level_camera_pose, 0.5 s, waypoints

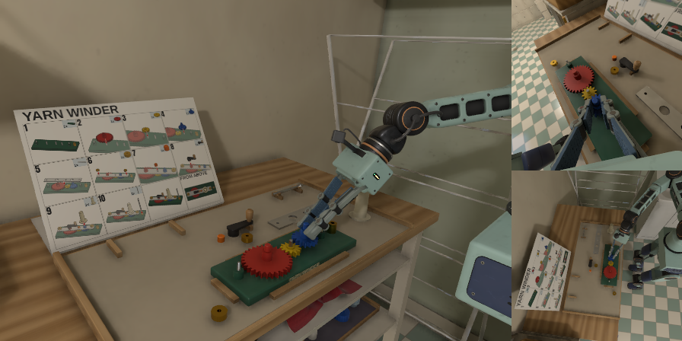R 127 341 639, -62 76 -21, -32 0 95, 18. Base. Camera 416, 2 34 94, 100 -4 0
R532585410438576479468500595018 B500500500

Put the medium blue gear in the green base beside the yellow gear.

R532588410438576480469500595010
